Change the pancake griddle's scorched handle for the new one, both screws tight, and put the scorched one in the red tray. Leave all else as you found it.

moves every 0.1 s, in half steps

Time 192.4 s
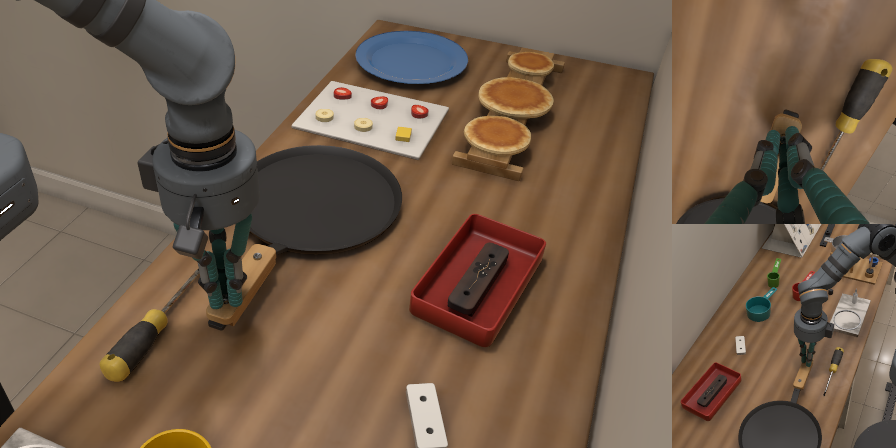C541 R469646390500600500418500443010e425536371

R500498500503606501500
R500500500503606501500
R500500500502606499500e493508498
R500498500500606500500
R500498500500608500500
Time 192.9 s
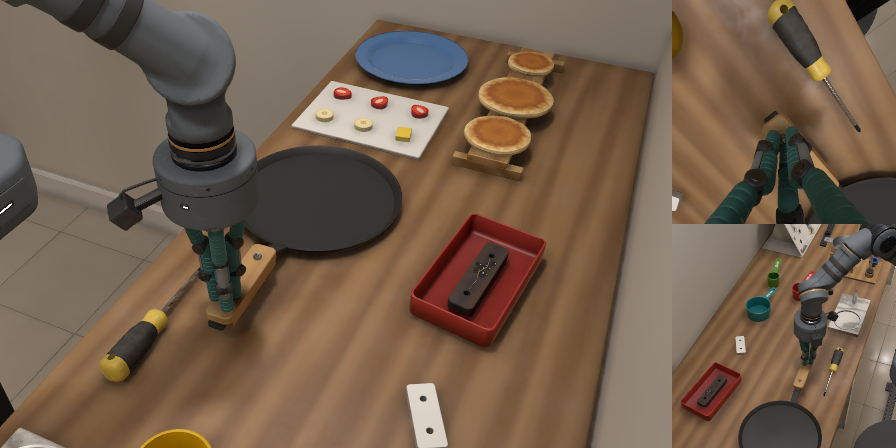C541 R469646390500600499408500539010e424538371

R500498500502608499500
R500498500502606499500e490508497
R500498500502606499500
R500498500502606499500
R500498500503606501500
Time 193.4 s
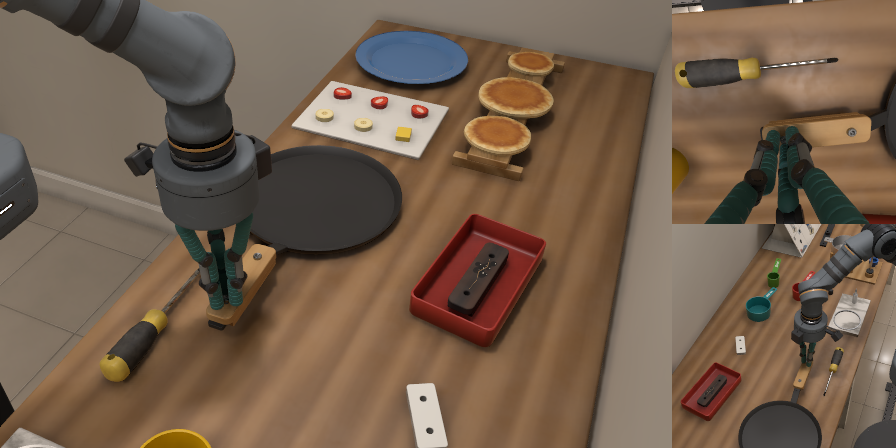C541 R469646390500600500484500599010e423540371

R500498500503606501500e495508498
R500498500500606500500
R500498500500606500500
R499498498502606499500e489512498
R499498498502606499500
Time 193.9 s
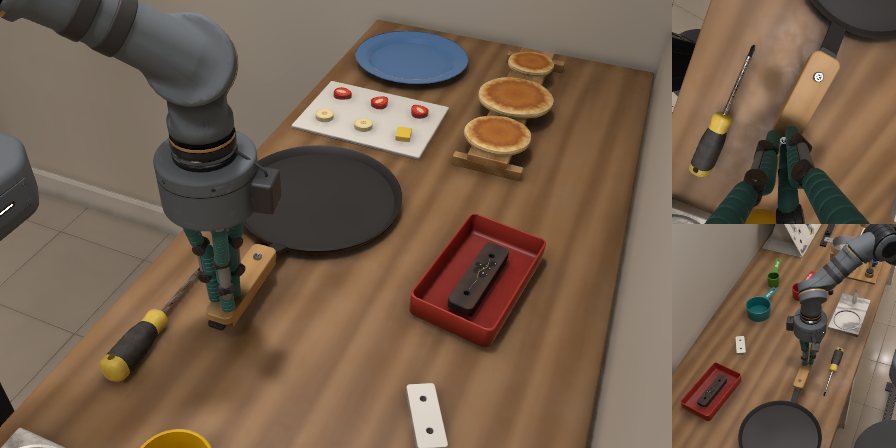C541 R469646390500600500567500574010e421542371

R499498498500606500500
R500498500500606500500
R499498498500606500500
R499498498500606500500
R499498498500608500500
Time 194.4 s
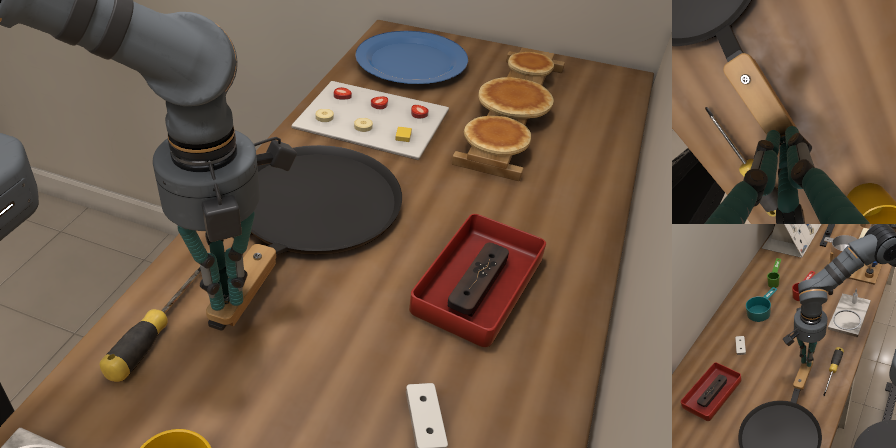C541 R469646390500600500596500474010e420545371

R499498498500606500500e490512502
R499498498503606501500
R499498498502606499500
R499498498500606500500
R499498498501584502500
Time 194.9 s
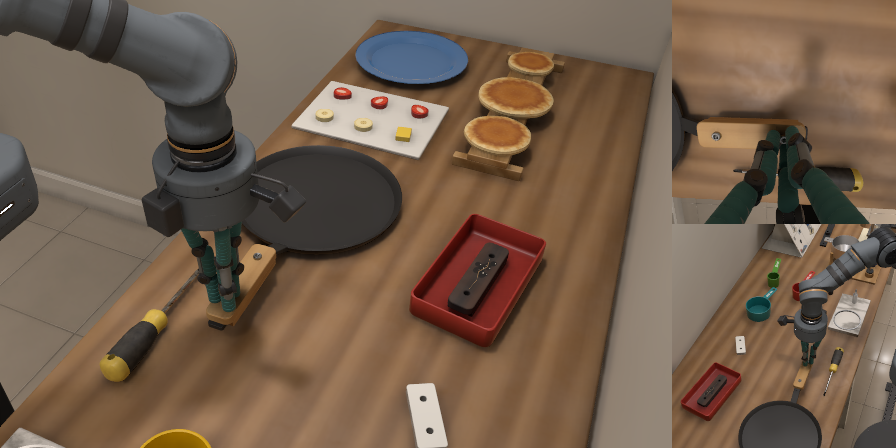C541 R469646391500600500532500405010e418547371

R499498498500540500500
R499498498500510500500
hold
hold
R499498498500500500510
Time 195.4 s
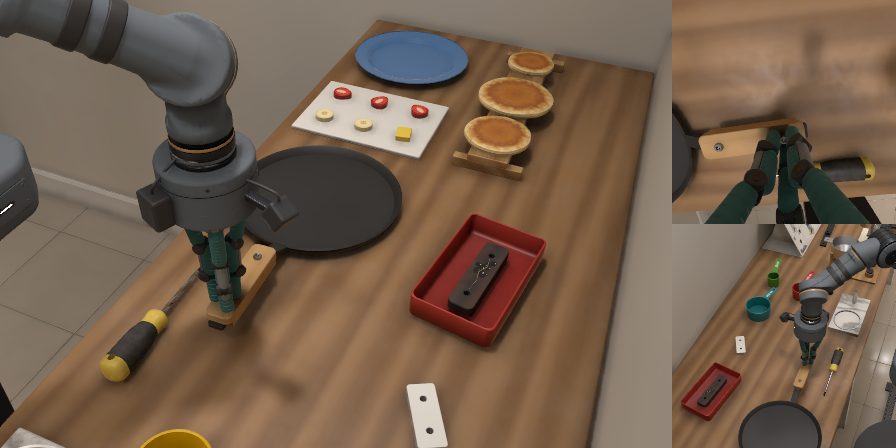C541 R469646391500600500522500402010e418548371

R499498498500500500507
hold
hold
R499502503500474500500
R499500503500432500500e503500501
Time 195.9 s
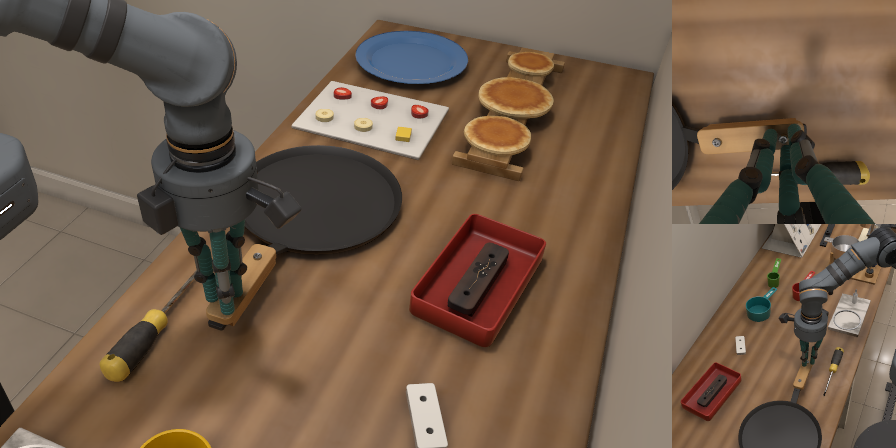C541 R469646390500600500536500407017e418548371

R500500500500404500500
R500500500498394501500
R500500500497392499500
R500500500500394500500
R500500500500394500500
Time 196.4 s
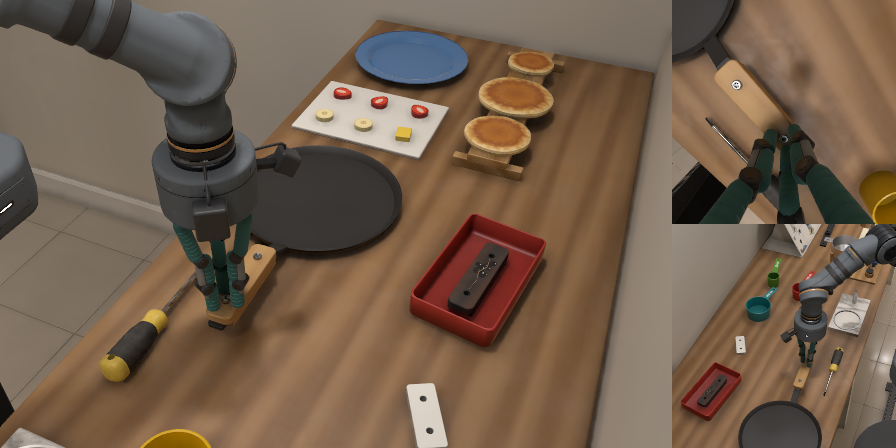C541 R469646390500600500598500478017e420545371

R500500500500392500500
R502500499499392498500e502496499
R500500500500394500500
R500500500500394500500
R502500499499394498500
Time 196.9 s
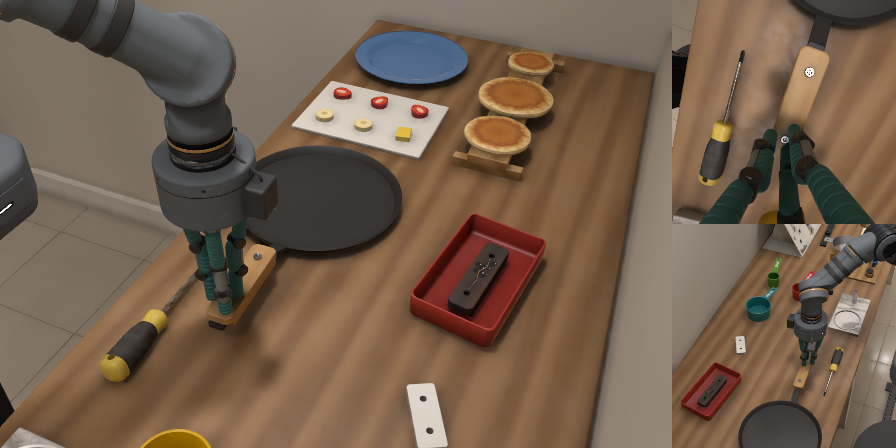C541 R469646390500600500570500571017e421543370

R500500500497394499500
R498500501498392501500
R501500502498392501500
R502500499500394500500e504496499
R500500500500394500500
